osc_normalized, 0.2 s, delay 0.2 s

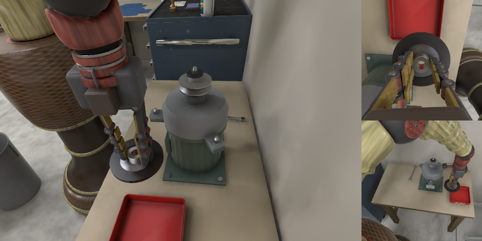R 655 -171 905, 0 1 -100, -85 -53 0, 29. Camera 881 -316 1191, -45 60 -66, 83 55 -6

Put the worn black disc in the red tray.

[0.126, -0.150, -0.196, 0.000, 0.000, 0.000, 0.64]
